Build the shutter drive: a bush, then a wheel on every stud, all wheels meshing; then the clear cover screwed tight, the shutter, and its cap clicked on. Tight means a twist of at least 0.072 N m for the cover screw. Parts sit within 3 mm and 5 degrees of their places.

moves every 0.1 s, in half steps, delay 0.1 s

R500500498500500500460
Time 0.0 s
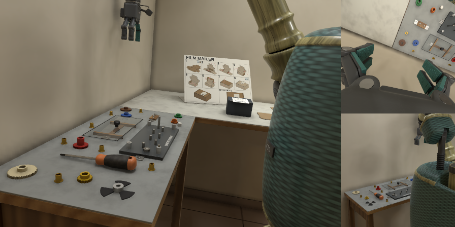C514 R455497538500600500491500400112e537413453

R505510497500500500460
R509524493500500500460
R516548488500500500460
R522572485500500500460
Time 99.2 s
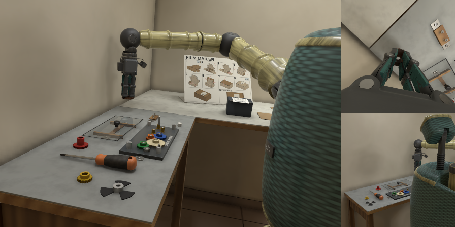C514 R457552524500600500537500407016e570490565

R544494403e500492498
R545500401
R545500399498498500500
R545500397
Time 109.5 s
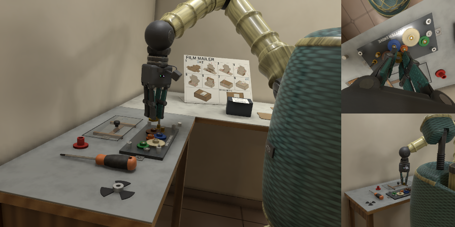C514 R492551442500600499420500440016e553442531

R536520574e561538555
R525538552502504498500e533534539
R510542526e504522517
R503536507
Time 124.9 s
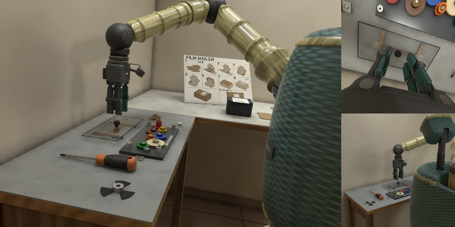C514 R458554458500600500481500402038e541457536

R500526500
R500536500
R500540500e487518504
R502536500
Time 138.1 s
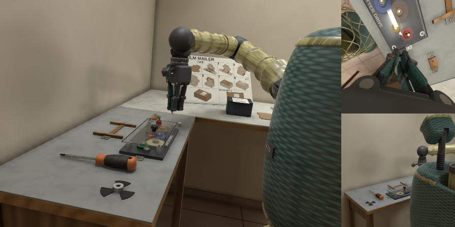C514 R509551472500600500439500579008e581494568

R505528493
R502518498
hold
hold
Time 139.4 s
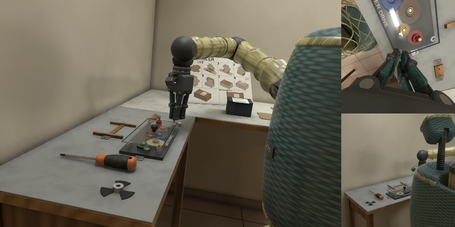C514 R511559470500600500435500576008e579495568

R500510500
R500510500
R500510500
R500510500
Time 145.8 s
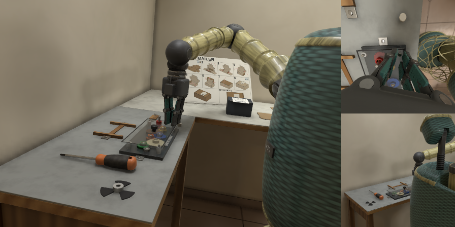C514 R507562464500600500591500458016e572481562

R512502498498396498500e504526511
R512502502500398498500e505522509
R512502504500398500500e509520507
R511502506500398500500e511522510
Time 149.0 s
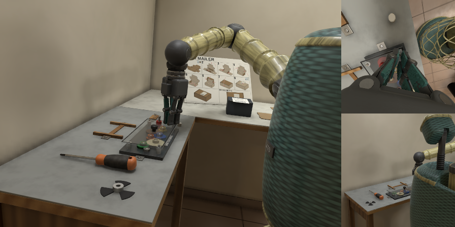C514 R505562465500600499559500420008e573480562

R498502512502604498500e507488497
R500502512502604500500e510490497
R503502510502604498500e508486497
R504502511502606498500e510490499
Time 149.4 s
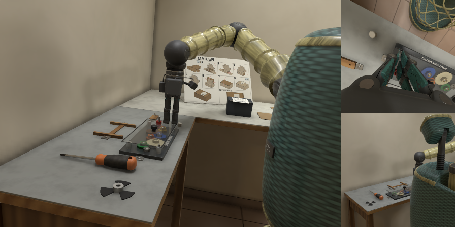C514 R505562468499600500485500401008e576478562

R507502509502606498500e510488497
R509502507502606498500e510488497
R511502506502604498500
R512502504502604498500
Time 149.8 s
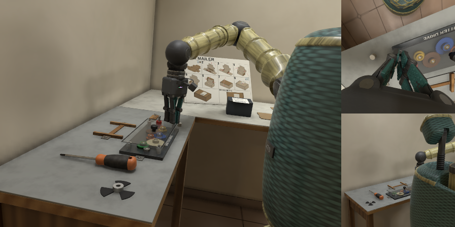C514 R506562470500600500425499433008e579477562

R512502502502604498500e510482497
R512502500502592498500e505486495
R508502499500572498500e503484492
R506502499502544498500e501488496
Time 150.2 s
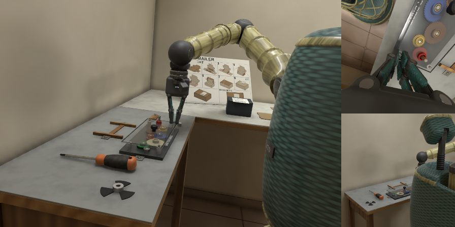C514 R508562471500600500400500505008e582474561

hold
hold
R498502500500474498507
R494502501500444498500
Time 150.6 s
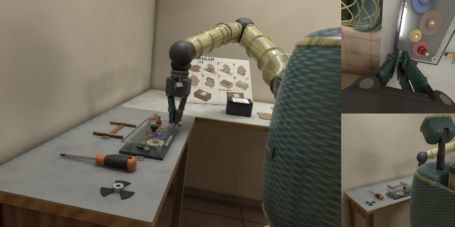C514 R509562470500600500405500531008e582473561

R490502499500420498500e486510502
R488502496500402498500e483514504
R488502496500394500500e484510500
R489502494500394500500e482508499
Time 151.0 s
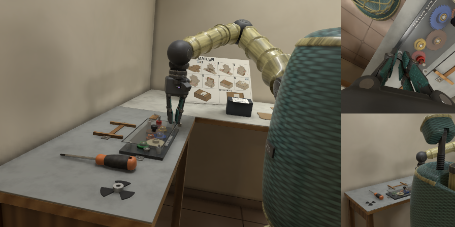C514 R507562471500600500403500476015e581476562

R489500490500394500500e480508499
R492500489500394500500e482508499
R496500489500396498500e482506499
R498502488500396498500e484506500
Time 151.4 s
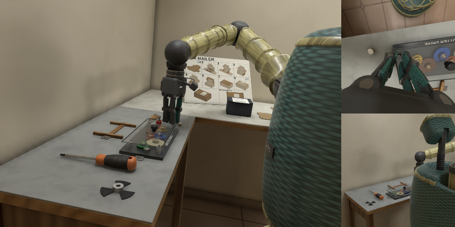C514 R505562469500600500449500414015e577477562

R498502486500396500500e486506500
R502502486498396500500e488508500
R504502488498396498500e488508500
R506500489500396498500e492510503
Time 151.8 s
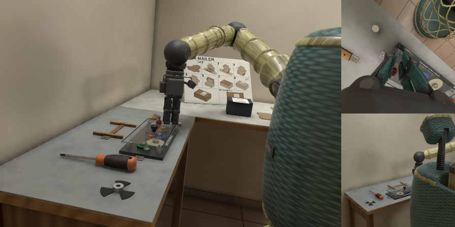C514 R505562466500600500526500403015e574479562

R510502489500396500500e495512503
R509502491500396500500e497514506
R511502494500396498500e495514505
R511502496500396498500e499516506
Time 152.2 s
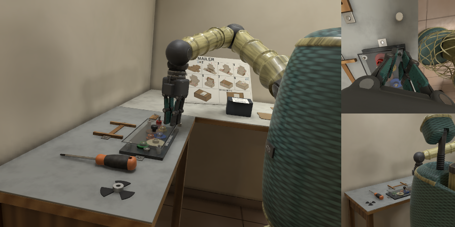C514 R506562464500600500581500442015e573481562

R512502498500396498500e503518508
R514502500500396498500
R512502502500398498500
R509502505500400498500
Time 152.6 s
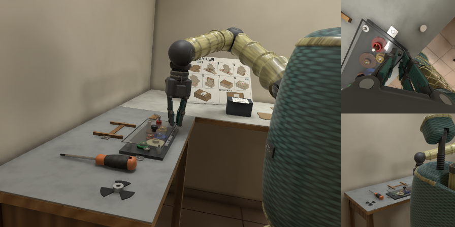C514 R509562464500600500596500526015e573485564

R511502508498400498500e514526512
R509502507498400500500e513528510
R505502509500400500500e511522510
R503502510500400498500e509520507
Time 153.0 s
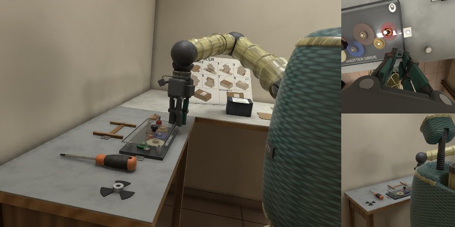C514 R511562465500600500560500580015e576490566

R503502510500400498500e509518507
R501502510500400500500e507518505
R499504510500404498500
R497504508500418498500
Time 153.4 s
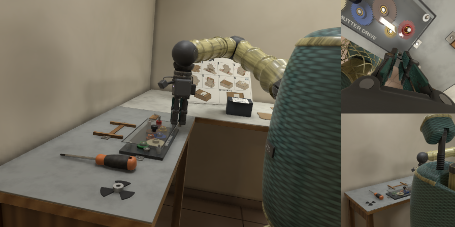C514 R511562468499600500479500598015e579494568

R497504506500446498493
R502504500500500498500
R503502494500548500500
R503502490502580500497
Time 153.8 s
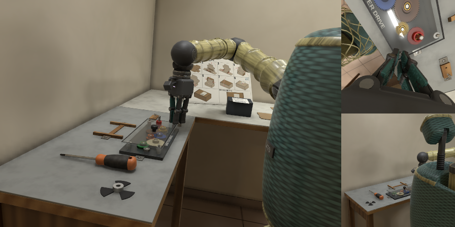C514 R511562469500600500443500582009e579495568

R502502488502596498500e483486493
R500502486500602498500
R498502488500602500500
R496502487502602500500
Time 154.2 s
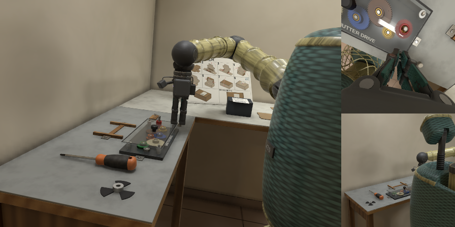C514 R512562467500600500509500600008e578493567

R494502489502602500500
R491502491500602500500e485480490
R491502493500602500500e487486492
R489502494502602500500e485480490
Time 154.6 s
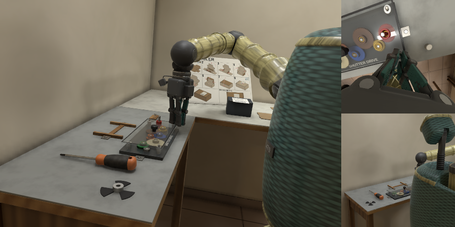C514 R510562465500600500575500566008e575488565

R488502496502604498500e485476490
R488502498502606500500e489478490
R488502500502608500500e491478491
R488502502502608500500e493480491
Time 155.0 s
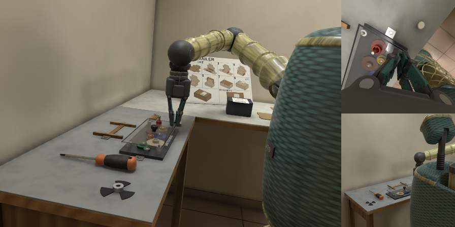C514 R508562464500600500600500495008e573484563

R489502504502606498500e495482493
R491502507502606498500
R493502509502606500500
R494502511502606500500e507488497
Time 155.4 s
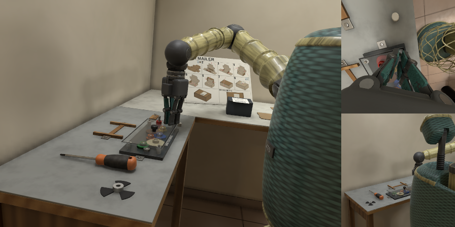C514 R506562465500600499574500433008e573481562

R496502512502606498500e505490497
R500502512502606498500e508492499
R502502512502606498500e508490499
R504502511502604498500e510490499
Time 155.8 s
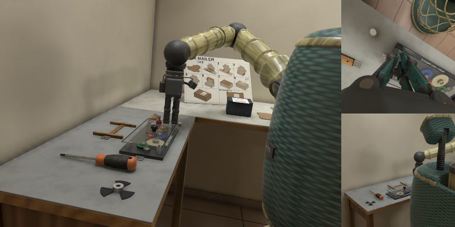C514 R505562468500600499493499400008e575479562

R506502511502604498500e512490500
R509502507502604498500e512490500
R511502508502604500500
R512502504500604500500
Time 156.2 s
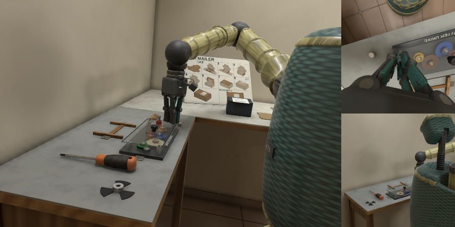C514 R506562470500600500424500435008e579478562

R512502502500606498500e511484496
R512502500502596498500e507486497
R510502499502580500500
R506502499500556498500
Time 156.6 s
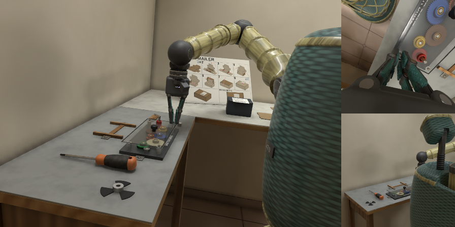C514 R508562471500600500400500506008e582475562

R502502498500526498500
hold
hold
R498502500500472500507
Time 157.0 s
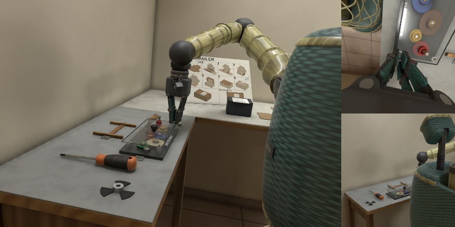C514 R509562471500600500405500531008e582473561

R494502501500444500500e492512503
R490502499500420498500
R488502496500402498500e484512502
R489502494500396500500e484516502
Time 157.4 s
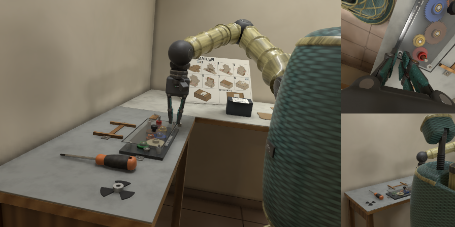C514 R508562471500600500400500504015e581475562

R491500495500396500500e484512502
R489500490500396500500e480508499
R492500489500396500500e482506497
R496500487500394500500e486506500
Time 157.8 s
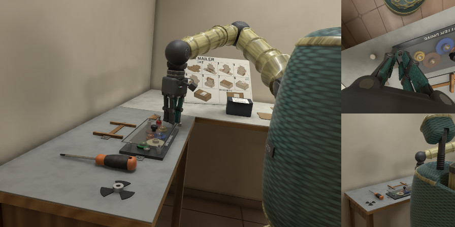C514 R506562470500600500433500426015e578477562

R498500488498396500500e484510498
R498500488498396498500e486508500
R500500488500396500500e486506498
R504500488500396500500e488508500
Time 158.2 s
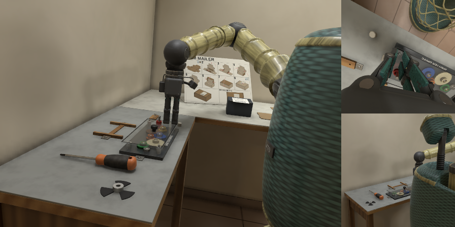C514 R505562467500600500506500400015e574479562

R508500489500394500500e492510501
R508502489498396500500e494514501
R509500491498398498500e495514503
R511500494500396498500e497514506
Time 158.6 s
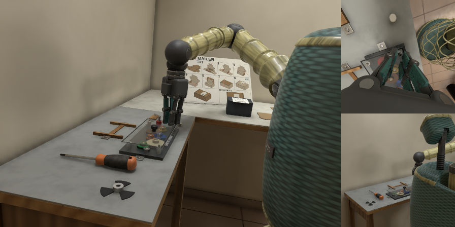C514 R506562465500600500575500434015e573481562

R513500496500396500500e503516507
R512502498500396500500e503518507
R512502500498398500500e507520507
R512500502498398498500e509520509
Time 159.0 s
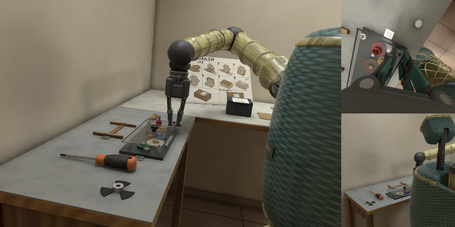C514 R508562464500600500600500507015e573484563

R512500504500400498500e507520509
R507500507500400500500
R507500509500400500500
R505500509500402500500
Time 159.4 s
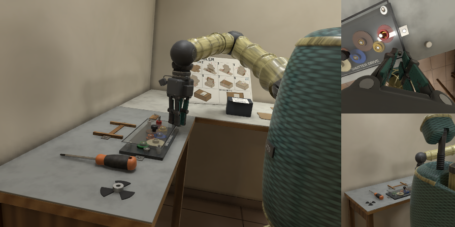C514 R511562465500600500574500567015e575489565

R503502508500400500500
R501502510500400498500e509522509
R501502510500400498500
R499502510500406498500
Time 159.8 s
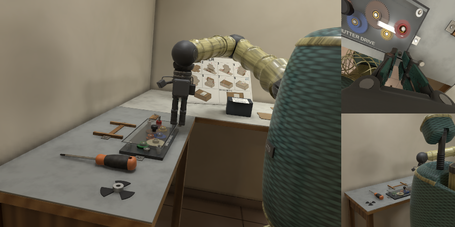C514 R511562467500600500508500600015e578493567

R499504508500418498500
R499504504500446498492
R500504500500500500500
R503504494500548500500
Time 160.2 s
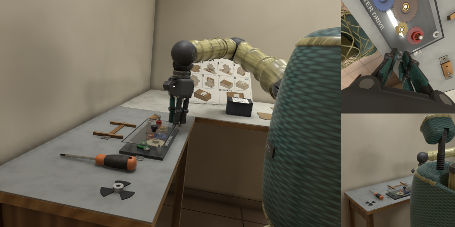C514 R511562469500600500444500583015e579495568

R503502490500580498500e490494497
R504502488500594498500
R502502488502600500500
R500502488502602500500
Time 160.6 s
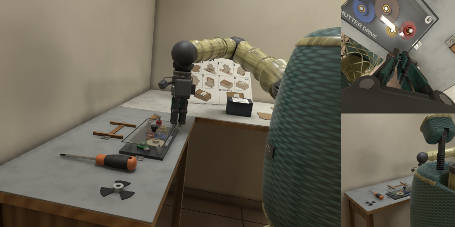C514 R511562468500600500491500600008e578494567

R496502487500602500500
R494502489500602500500e485482492
R494502489500602500500e485484492
R491502491500600500500e487482492
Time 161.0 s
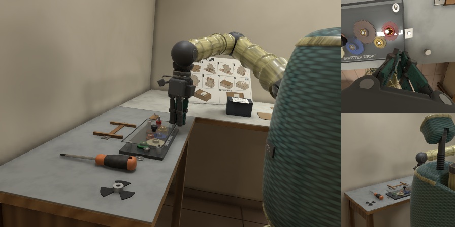C514 R511562465500600500562500578008e575489565

R491502493500600500500e489480490
R488502496500602500500e491482491
R488502498500606500500e491484491
R488502500500606500500e493482491
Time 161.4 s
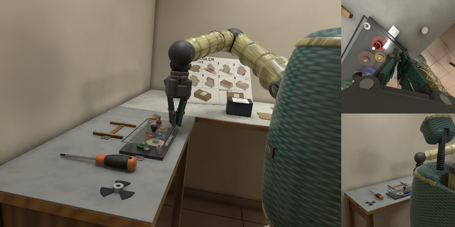C514 R509562464500600500599500514008e573485564

R488502502502604500500e497482495
R489502504502606500500e497486493
R491502507502606500500e503486496
R493502509502606500500e505486497
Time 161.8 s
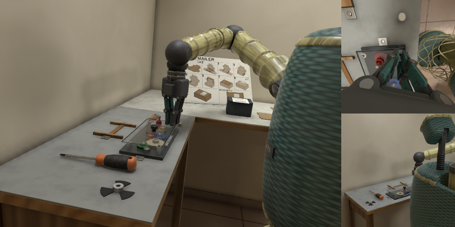C514 R506562465501600500579499439008e572482562

R495502509502606500500e507488497
R496502512502606500500e508490497
R498502512502604500500e510490499
R500502512502604500500e510492499
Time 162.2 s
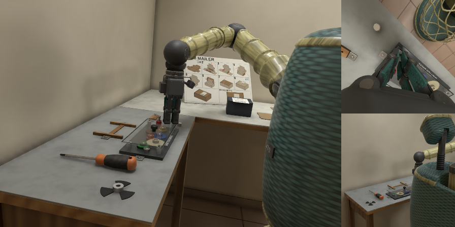C514 R505562467500600499513499401008e574480562

R504502511502606500500e512492500
R506502511502604500500e514492498
R509502509502604500500e514492498
R509502507502606500500e514492500
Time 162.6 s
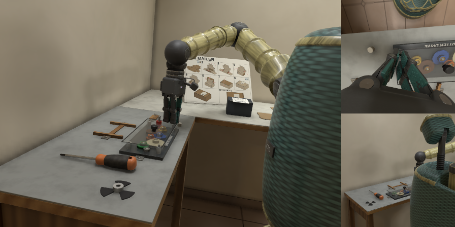C514 R505562469500600500439500421008e578478562

R511502506502604500500e512490498
R512502504502604500500e510486497
R512502502500596500500e509486493
R510502499500580498500e507484495
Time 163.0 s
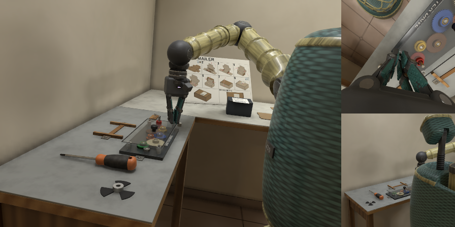C514 R508562471500600500401500488008e581477562

R506502499502556498500e501488496
R504502499502526498500
R502502500500508500500
hold
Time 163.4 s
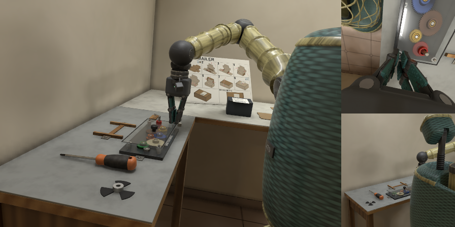C514 R509562470500600500405500531008e582475562

hold
R498502502502472498507
R494502501502442498500
R490502499500418498500e486510502
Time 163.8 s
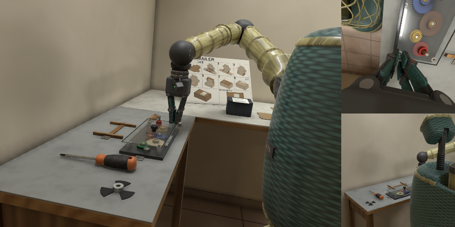C514 R509562470500600499404500529008e582475562

R488502498500402500500e487516504
R488502496500396500500e486510502
R491500493500396498500e482506499
R492500489500394498500e482506499
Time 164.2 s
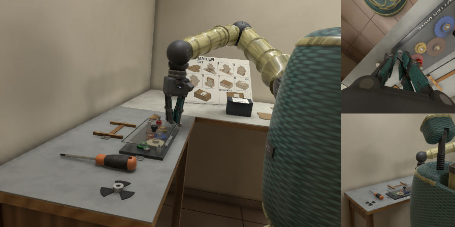C514 R507562471500600500410500457015e580477562

R492500489500396500500e484506500
R494500489500396500500e484506500
R496500487500396500500e484506500
R500500488498396498500e486506500
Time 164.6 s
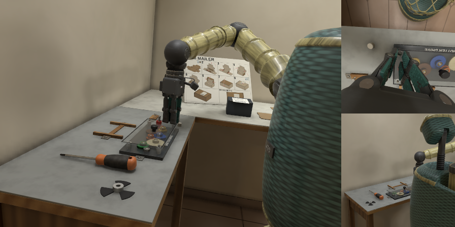C514 R505562468500600500467500405015e576479562

R502500488498398498500e490506501
R504500488500398500500e490508501
R506500487500396500500e492510503
R508500489498396500500e494514501
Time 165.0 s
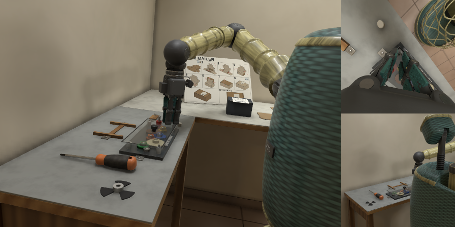C514 R505562466500600500544500410015e573480562

R509502491498396500500e497514504
R511500494500396500500e497514504
R513500496500396498500
R512500498500396498500
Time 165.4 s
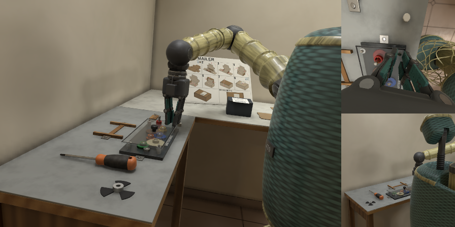C514 R507562464500600500595500468015e572483563

R512500500498398500500
R512500504498400500500e511524510
R509500505500400500500e509526509
R507500507500400500500e509522507
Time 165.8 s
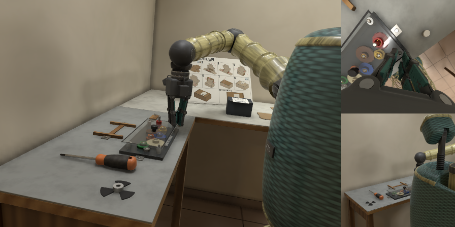C514 R510562464500600500590500544015e574486564

R507500507500400500500e511522508
R507500509500400500500e511520508
R504500511500400498500e509520507
R501502510500402498500
